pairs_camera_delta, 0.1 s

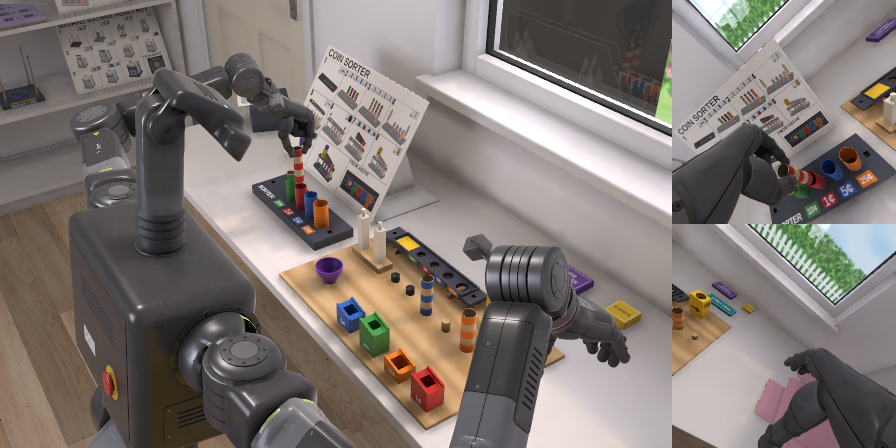R 290 180 1004, 3 84 55, 85 -31 43, 96, tips 15 -12 123, 21 106 124, 4 106 125, -13 107 122, -28 104 102. L -82 -162 1732, 3 84 55, -85 31 -42, 7, tips 16 -31 124, 16 -60 125, 7 -45 63, -10 -43 56, -22 -42 51. Base. Camera 985, -3 -83 -55

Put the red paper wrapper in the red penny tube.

R: position x=+0 y=+0 z=+0 | L: position x=+1 y=+2 z=+0 rotation rx=+0.6 ry=-0.1 rz=+0.1 grip=-7 thumb thumb_x=+1 thumb_y=-13 thumb_z=-4 index index_x=+2 index_y=+12 index_z=-4 middle middle_x=+0 middle_y=+1 middle_z=+0 ring ring_x=+0 ring_y=+1 ring_z=+0 little little_x=+1 little_y=+1 little_z=+0 | base forward=+0 left=+0 turn_left=+0.0
